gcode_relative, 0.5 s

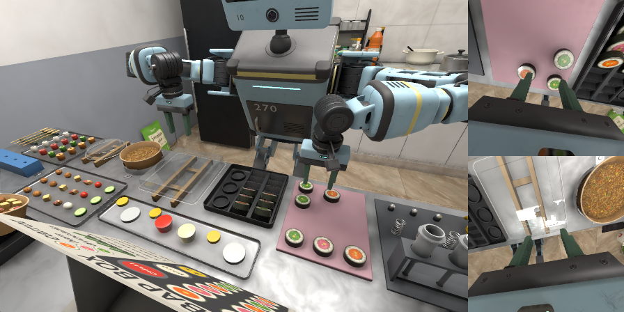R 412 -261 953, 1 0 -100, 0 -100 0, 56. L 426 195 870, -9 -1 -100, 0 -100 1, 53. Base. Camera 948 187 1273, -76 -36 -54, -40 92 -5

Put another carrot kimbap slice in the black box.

T2 G91 G1 X-4.7 Y40.5 Z-11.5 A0.1 B9.0 C0.0 S53.5
